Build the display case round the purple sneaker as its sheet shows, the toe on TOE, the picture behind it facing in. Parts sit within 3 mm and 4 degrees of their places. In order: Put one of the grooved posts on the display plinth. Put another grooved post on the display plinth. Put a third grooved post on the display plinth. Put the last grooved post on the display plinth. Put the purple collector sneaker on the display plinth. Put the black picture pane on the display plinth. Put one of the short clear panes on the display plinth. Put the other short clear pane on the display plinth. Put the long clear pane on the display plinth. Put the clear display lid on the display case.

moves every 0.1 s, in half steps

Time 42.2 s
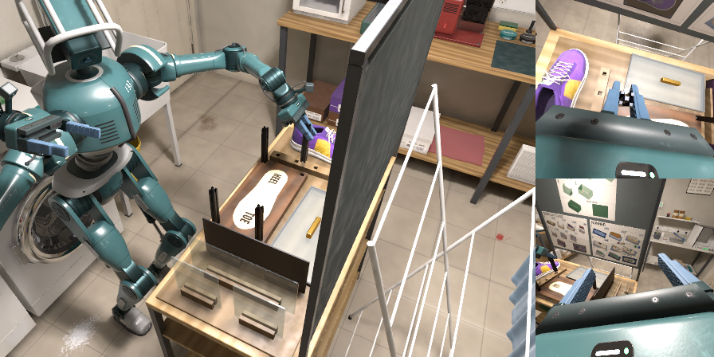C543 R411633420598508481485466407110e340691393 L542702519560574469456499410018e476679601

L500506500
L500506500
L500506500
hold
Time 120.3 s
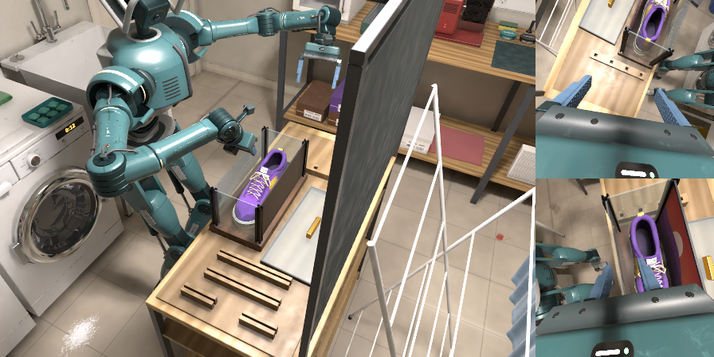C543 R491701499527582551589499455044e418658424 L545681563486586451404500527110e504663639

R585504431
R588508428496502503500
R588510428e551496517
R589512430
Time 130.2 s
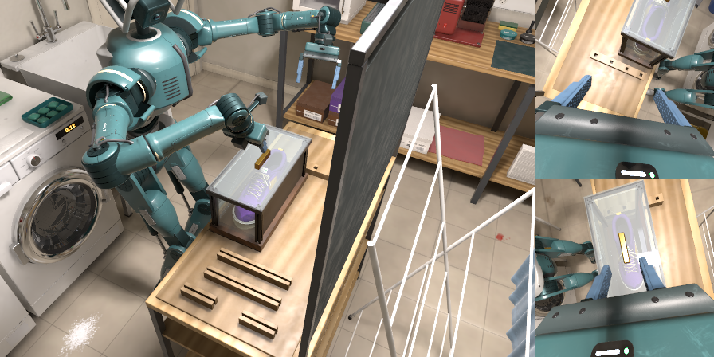C543 R496681479524585546589499455049e418652425 L545681563486586451404500527110e504663639

R477466451
R483478468
R491490483
R497496494
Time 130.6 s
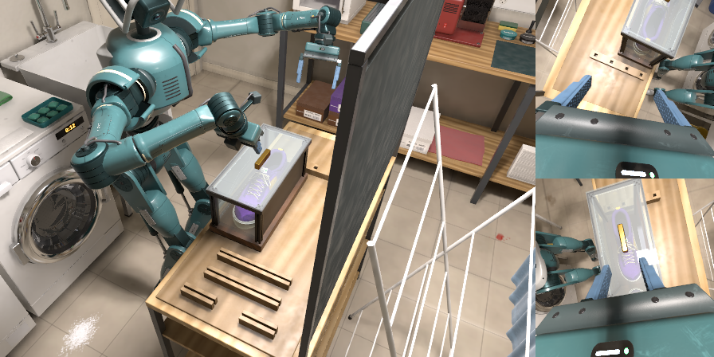C543 R493677473524585546589499455049e412652424 L545681563486586451404500527110e504663639

hold
hold
hold
hold
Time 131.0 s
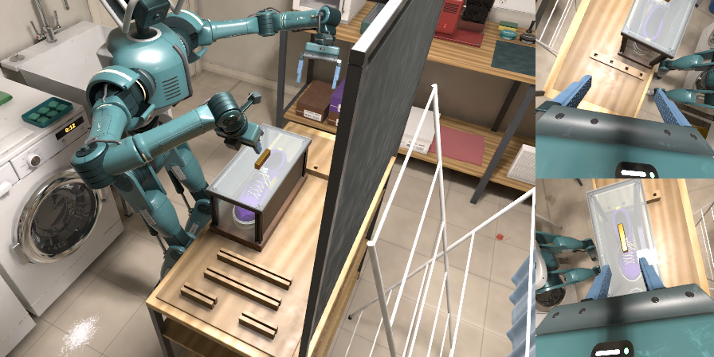C543 R493677473524585546589499455049e413652424 L545681563486586451404500527110e504663639

hold
hold
hold
hold
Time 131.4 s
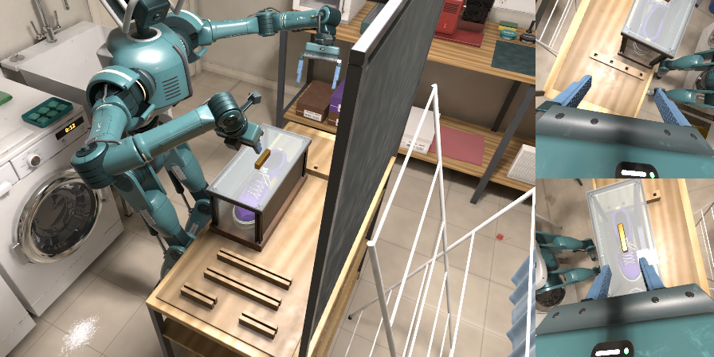C543 R493677473524585546589499455049e413652424 L545681563486586451404500527110e504663639

done
